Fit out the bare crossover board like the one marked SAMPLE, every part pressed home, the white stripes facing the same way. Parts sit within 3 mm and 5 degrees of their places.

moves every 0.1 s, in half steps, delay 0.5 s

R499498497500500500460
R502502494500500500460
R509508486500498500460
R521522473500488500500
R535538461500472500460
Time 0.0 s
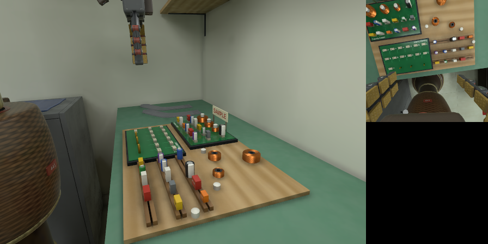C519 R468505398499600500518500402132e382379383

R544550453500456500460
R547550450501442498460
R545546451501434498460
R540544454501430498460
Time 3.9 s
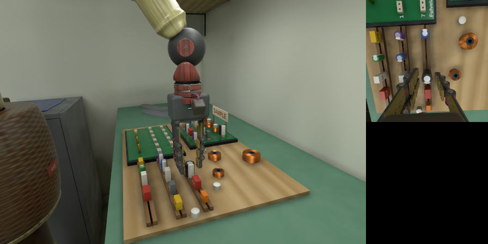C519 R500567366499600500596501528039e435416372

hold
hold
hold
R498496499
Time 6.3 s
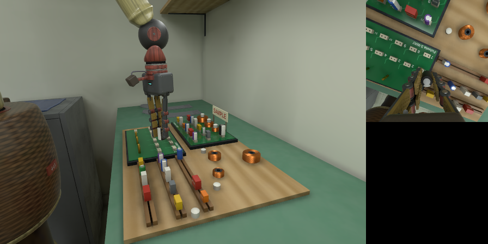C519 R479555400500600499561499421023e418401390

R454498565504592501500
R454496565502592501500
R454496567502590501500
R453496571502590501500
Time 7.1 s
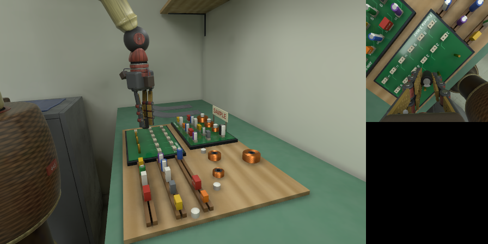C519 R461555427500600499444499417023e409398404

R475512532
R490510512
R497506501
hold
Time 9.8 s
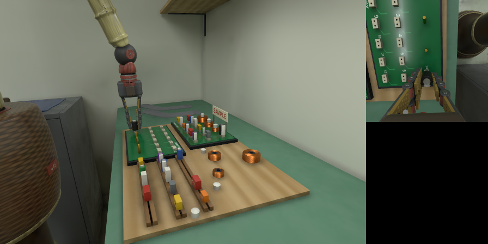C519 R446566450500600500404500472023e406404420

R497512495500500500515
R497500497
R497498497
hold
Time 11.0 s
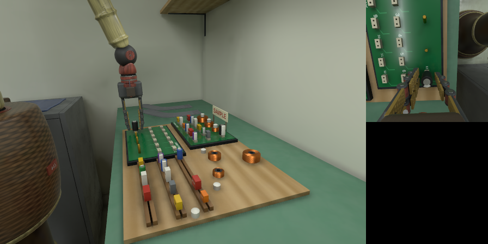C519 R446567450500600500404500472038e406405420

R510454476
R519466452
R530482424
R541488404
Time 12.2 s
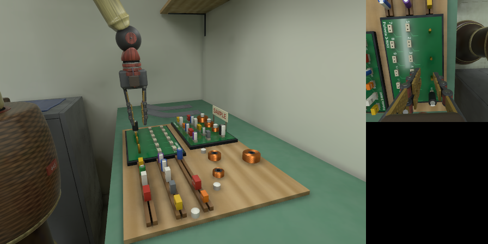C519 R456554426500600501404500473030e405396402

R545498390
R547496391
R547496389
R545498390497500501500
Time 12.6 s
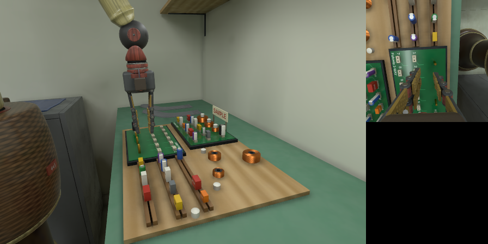C519 R466554404500600501404500472030e410397391

R545502390
R544506394
R540516406
R533524422
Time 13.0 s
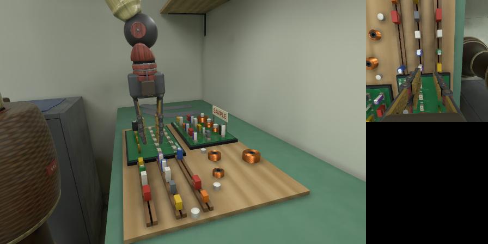C519 R474554386500600501404500472030e415399380

R520530450
R510526476
R501514496
hold
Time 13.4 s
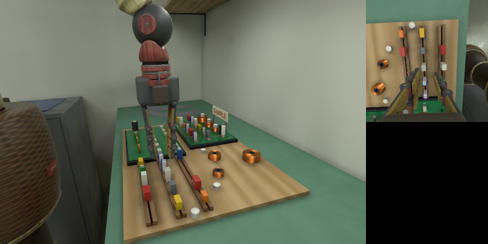C519 R484555361499600501404499473030e421403369

R497498501
hold
hold
Re510498501
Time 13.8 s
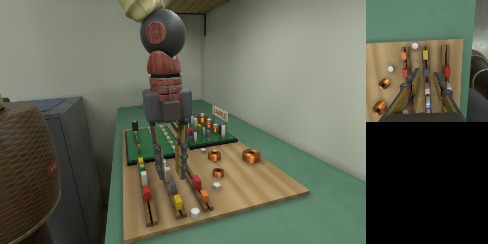C519 R489561350499600501404499472030e426409363

hold
hold
R499500502
R499510504
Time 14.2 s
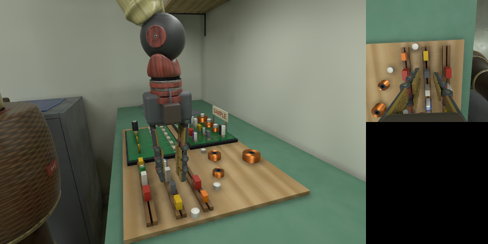C519 R489562349499600500404499472030e427410363

R497524503500502500500
R497532501500504500500
R497528501
R497520501500500500470
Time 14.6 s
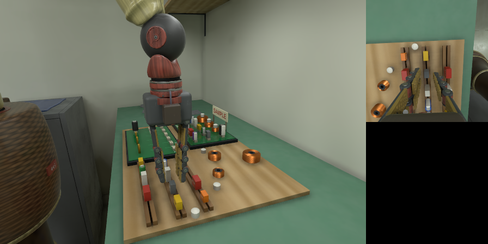C519 R489562349499600500404499472030e427409363

R497510501
hold
R497498501
hold
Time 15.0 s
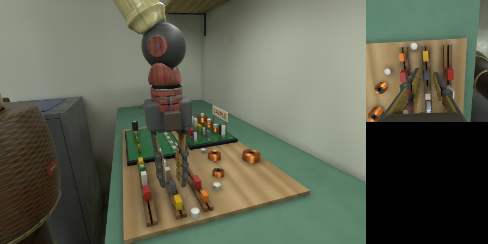C519 R489566350499600500404499474030e429412362

hold
hold
hold
hold
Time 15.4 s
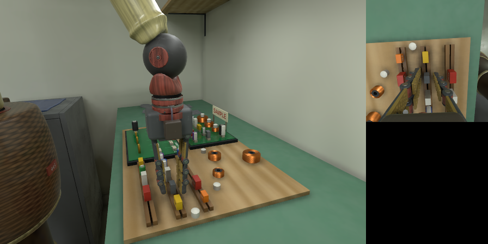C519 R489570350499600501404499474030e431414362

hold
R497492501
R497480501
R497462503
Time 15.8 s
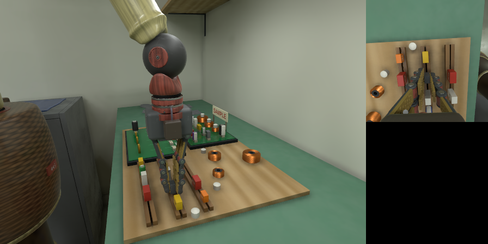C519 R489570350499600501404499474013e431414362

R494442511
R492432527
R485446554
R477468581500500500500
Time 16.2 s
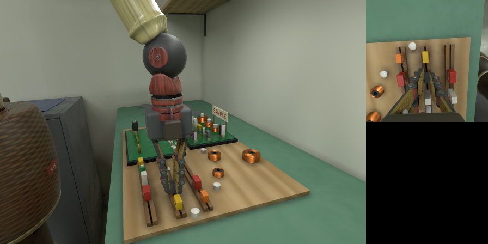C519 R489570350499600501404499474012e431414362

R470488602
R468494614
R467498618
R467498618
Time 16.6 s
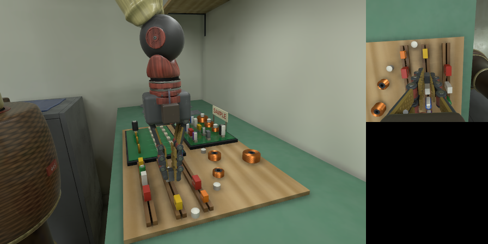C519 R489560352499600500404500474012e426408364

R465498617502498501500
R467496618
R465496617
R466498615
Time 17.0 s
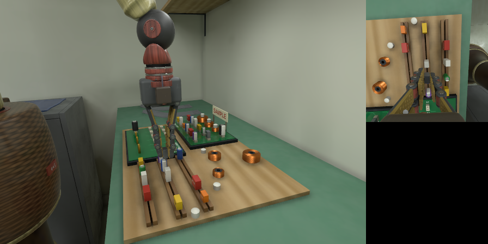C519 R484556370499600500404499474012e421403374

R466498615
R468498616503498499500
R468498616
R466496615
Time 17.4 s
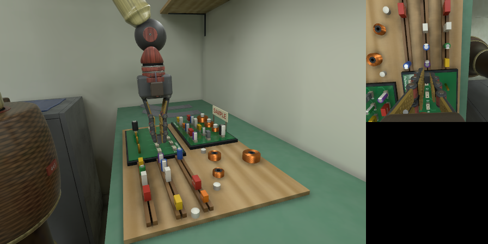C519 R477556394499600499404499473012e418401387

R466496615
R468498614
R470502608
R472504596
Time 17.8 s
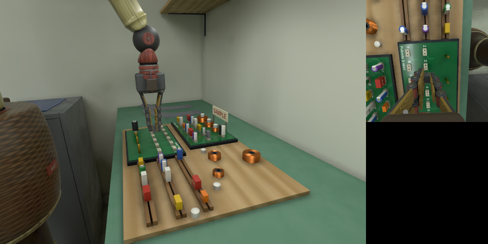C519 R471556418500600499404500473012e414401399

R481510567
R489514536
R496514511
R499506502502500501500
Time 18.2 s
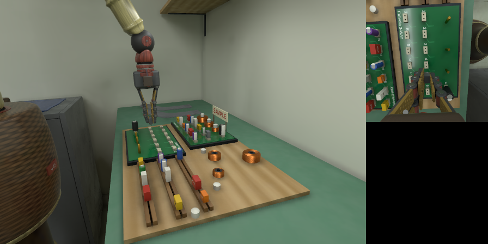C519 R464556441500600499404500472012e411402411

R499502497
hold
hold
hold
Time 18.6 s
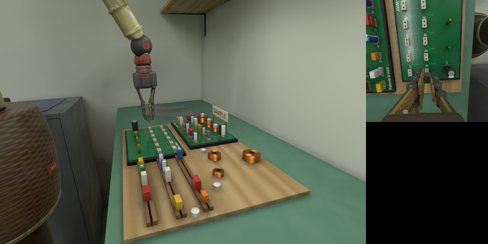C519 R460559456500600499404500472012e410405420

R501506498
R501514496501498503500
R499518496
R499514496
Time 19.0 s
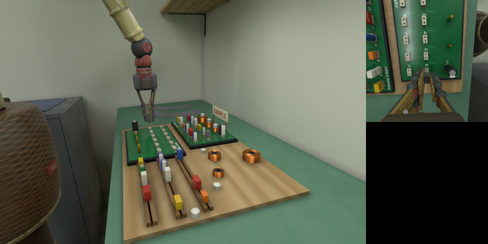C519 R460560456500600500404500472012e410406420

R499512497
R497510497
R497508497
R499508497
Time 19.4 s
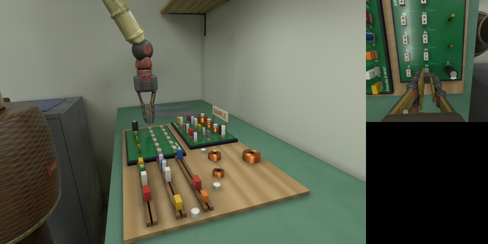C519 R460563456499600500404499471012e412407421

R499510497
R497512497
R497520497
R495526496
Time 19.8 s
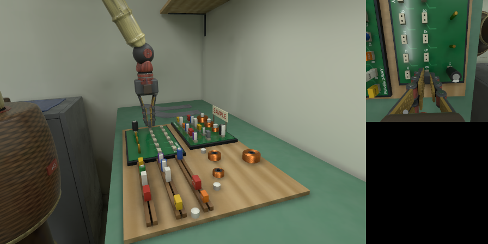C519 R460566456499600500404499471012e413409421

hold
hold
R497512497499500502518
R499500497
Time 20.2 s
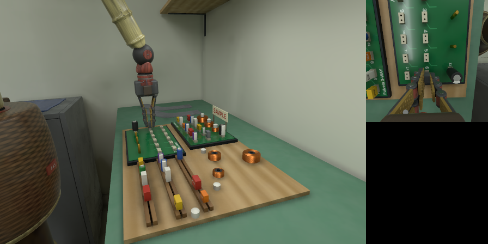C519 R460566456499600500404499471012e414410422

R499498497
hold
R495492496
hold
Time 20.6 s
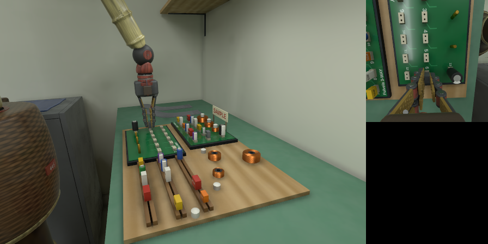C519 R460567456499600500404499471012e415411422

hold
R499494497
R501484498
R499470497
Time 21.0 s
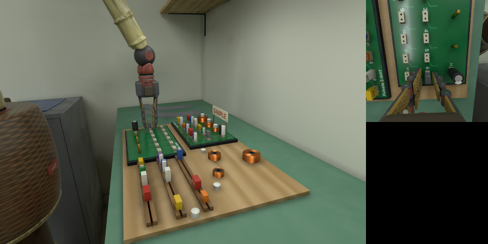C519 R461567456498600500404498471030e415411422

R500460492
R500460479
R511466451
R520476422
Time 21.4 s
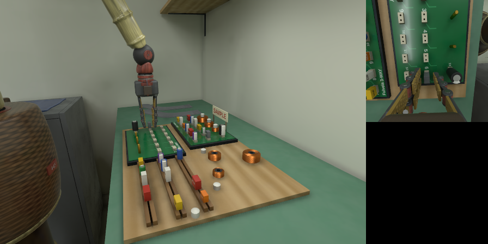C519 R460567456498600500404498471030e414410422

R526486397500502500500
R529492388
R528494383
R529496381499500497500
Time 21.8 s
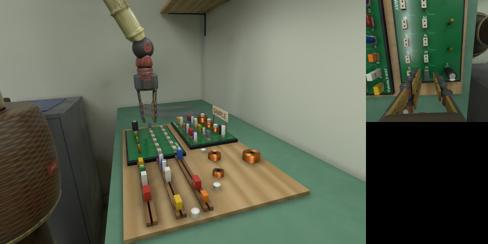C519 R461560454498600500404499471030e411406419

R529498381
R529498381
R530498384
R530500384
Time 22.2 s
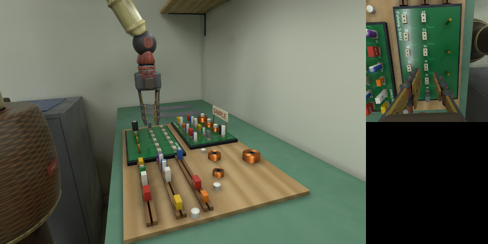C519 R466557434498600501404498472030e413402408

R528504389
R525508401
R515514431
R508516461
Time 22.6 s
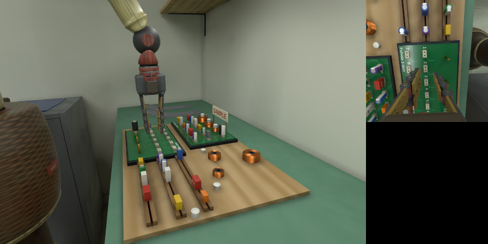C519 R472557410499600501404499472030e416401396

R503510484
hold
hold
hold
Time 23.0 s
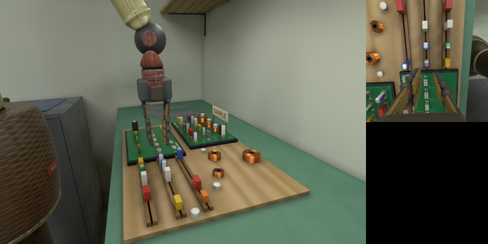C519 R478559389499600501404499472030e419403385

hold
hold
hold
R497498501
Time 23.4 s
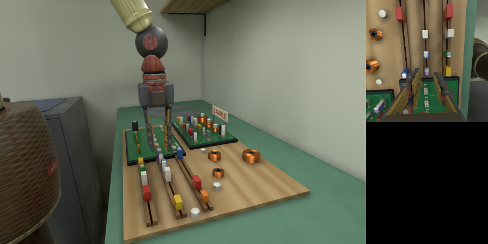C519 R479561386499600501404499472030e421405382

hold
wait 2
R499502497
R501510496
R499524496
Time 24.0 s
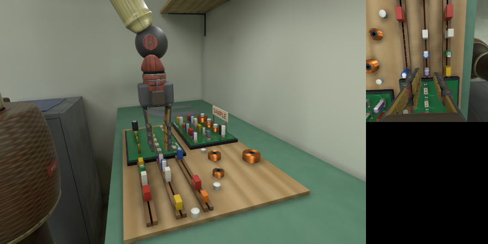C519 R479561386499600500404499472030e421405383

R499534496
R497532497
R500520500500500500470
R498508499
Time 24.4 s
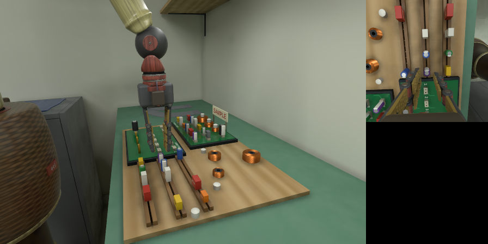C519 R479561387499600500404499472030e421405383

R498504499
hold
R498498499
hold
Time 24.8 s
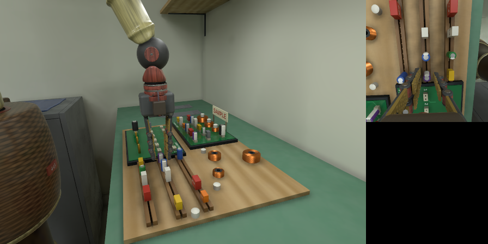C519 R479568386499600500404499472030e425409383

hold
hold
hold
R498496499
R498492499
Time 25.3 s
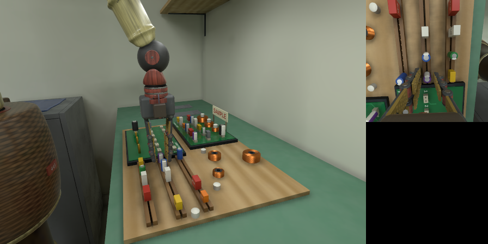C519 R479569386499600500404499472030e426410383

R498480499
R498466499
R498452508501498498500
R497446522500494500500
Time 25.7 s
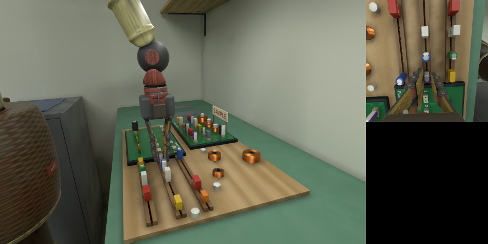C519 R479569386499600500404499472017e426410383

R494452546500474500500
R492466565500450500500
R493478569500430500500
R494486565500420500500
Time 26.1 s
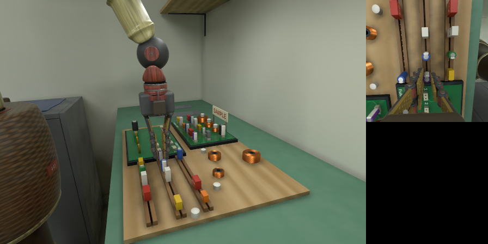C519 R479567386499600500404499472016e424408383

R494492559500414500500
R493494555502414501500
R493496555502414501500
R493496555502414501500
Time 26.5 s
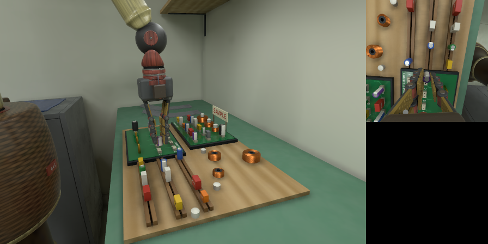C519 R478558394500600500410500456015e419402387

R493498555500414500500
R493496555500414500500
R493498555500414500500
R493496555502414501500
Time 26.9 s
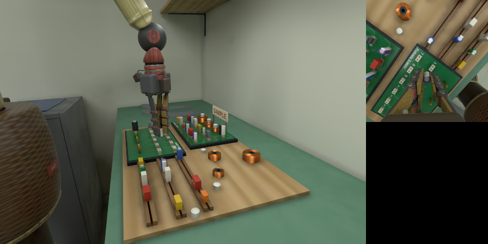C519 R477556407500600499449499414015e417402393

R493498555502414501500
R494496553502414501500
R493496555502414501500
R493496555502414501500
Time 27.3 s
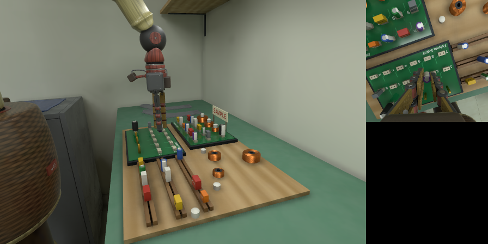C519 R476556418500600499507499400015e417403399

R493498555500414500500
R493498555501414498500
R495496557503414499500
R493498561502416501500
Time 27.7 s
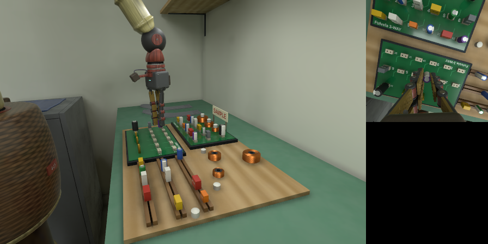C519 R475556430500600499563500422015e416404405

R493502569500426500500
R491506575500440500500
R492510558502466501500
R496512534502486501500
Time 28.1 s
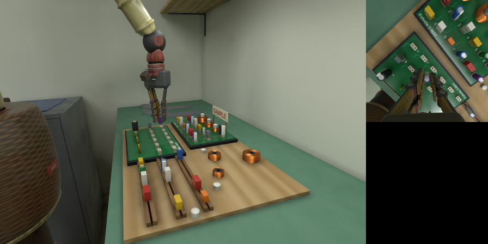C519 R474556441500600499596500471015e416405411

R496508511
R497504501
hold
hold
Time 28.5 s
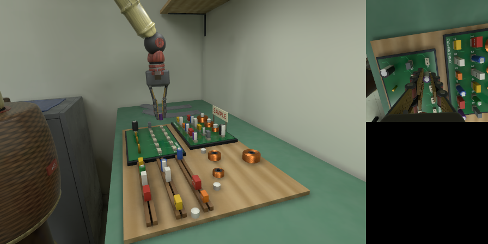C519 R473557455500600499597501523015e416408419

hold
R499508497
R499516496
R499520496501500498500
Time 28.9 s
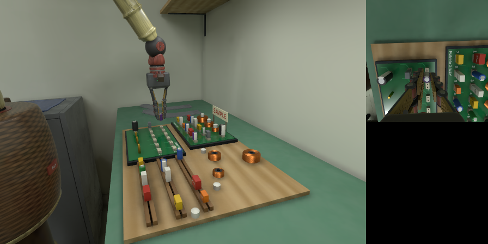C519 R473560460499600500596501529015e416410422

R499516497
R497512497
R499508497
R499506497
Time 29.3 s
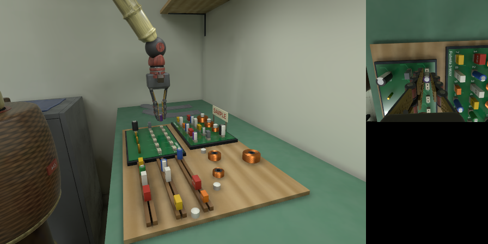C519 R473561460499600500596501529015e417411422

R499508497
R499510497
R499512497
R497518497
